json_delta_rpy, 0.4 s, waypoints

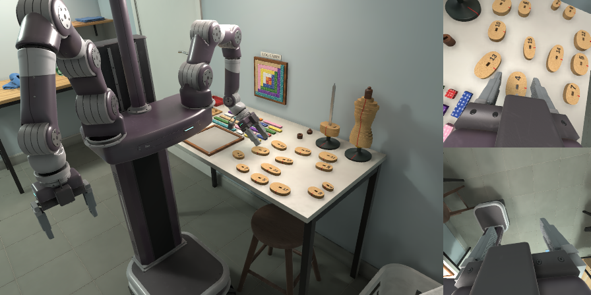R 306 -400 1006, 0 0 -100, 0 -100 0, 94. L 142 457 826, 65 16 -74, 23 -97 -1, 64. Base. Camera 1003 -499 1514, -67 56 -49, 67 74 -6

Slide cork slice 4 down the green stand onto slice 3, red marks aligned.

{"right": {"position": {"x": 0.1, "y": 0.1, "z": 0.0}}, "left": {"position": {"x": -1.7, "y": -4.7, "z": -2.3}, "rotation": {"roll": -0.2, "pitch": 0.2, "yaw": 0.1}}, "base": {"forward": 0.1, "left": 0.0, "turn_left": 0.0}}
